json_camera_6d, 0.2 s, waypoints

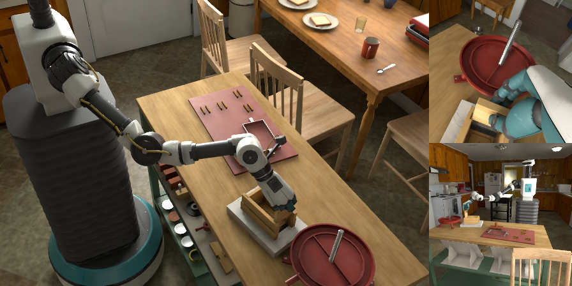R 222 186 1355, 25 55 80, 58 57 -58, 8, tips 15 33 125, 24 56 125, 7 56 126, -10 42 57, -22 41 53. Base. Camera 1244, 1 -72 -69
{"arm": {"position": [0.222, 0.186, 1.355], "rotation": [0.774, -0.608, 0.177, 0.581, 0.572, -0.579], "gripper": 0.008, "thumb": [0.015, 0.033, 0.125], "index": [0.024, 0.056, 0.125], "middle": [0.007, 0.056, 0.126], "ring": [-0.010, 0.042, 0.057], "little": [-0.022, 0.041, 0.053]}, "base": [0.000, 0.000, 0.000]}

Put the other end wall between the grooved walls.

{"arm": {"position": [0.222, 0.195, 1.365], "rotation": [0.775, -0.607, 0.177, 0.581, 0.572, -0.579], "gripper": 0.000, "thumb": [0.016, 0.042, 0.122], "index": [0.023, 0.052, 0.124], "middle": [0.006, 0.052, 0.124], "ring": [-0.010, 0.041, 0.057], "little": [-0.021, 0.041, 0.053]}, "base": [0.000, 0.000, 0.000]}
